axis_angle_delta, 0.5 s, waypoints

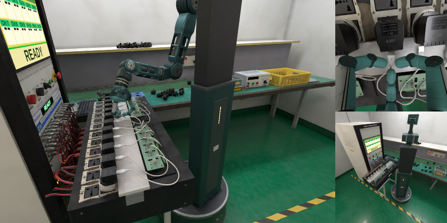R 88 440 159, 9 7 -99, 55 -83 -1, 16, tips 0 -17 137, 15 9 137, -13 7 135. Base. Camera -684 745 540, 72 -56 -41, -62 -79 -2

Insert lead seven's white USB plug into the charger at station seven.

position: 0.3 0.0 0.6; rotation: -0.83 0.40 0.39 8.8; gripper: 1.4; thumb: 0.0 0.1 -0.1; index: -0.2 -0.1 -0.1; middle: 0.0 0.0 0.0
base: 0.0 0.0 0.0
